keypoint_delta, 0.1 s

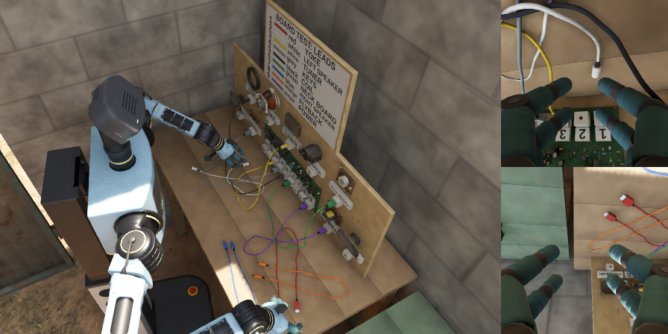R 98 1112 426, 48 82 31, -54 0 84, 50, tips 19 -33 131, 19 33 131, -19 33 131, -19 -33 131. L -47 1248 1151, 58 80 17, -28 0 96, 26, tips 19 21 131, 19 -21 131, -19 -21 131, -19 21 131. Base. Camera 1318, 0 75 66, 100 0 0

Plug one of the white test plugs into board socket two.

R500500500502500496497500504t500500501i500500500m500501500r500500500 L498535510542464494533464519t500496499i500506498m500506498r500494498 B500500500
